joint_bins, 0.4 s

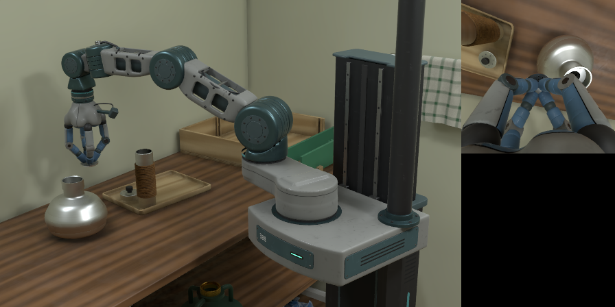R joints 96 -33 56 43 2 81 -46, 281 -634 192, 0 0 -100, 95 -31 0, 7, tips 0 -13 156, 13 0 157, 0 13 157, -12 0 157. Torso joints 593. Base. Camera 1055 1039 813, -57 -75 -33, -79 61 -2

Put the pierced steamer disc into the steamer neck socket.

115 119 126 138 127 121 151 0 128 128 128 128 128 128 128 128 128 128 128 128 128 128 128 128
